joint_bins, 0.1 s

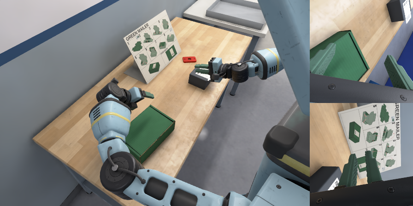R joints 82 62 -98 116 -10 -43 6, 559 -270 191, 93 18 -33, 32 7 94, 16. L joints 83 24 -75 58 113 -66 -9, 595 73 176, 1 -71 -70, -53 -60 60, 90. Torso joints 505. Base. Camera 128 437 834, 48 -45 -75, -69 -73 0

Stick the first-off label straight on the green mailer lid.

128 128 128 129 128 128 128 37 128 129 128 129 128 128 129 209 128 125 116 124
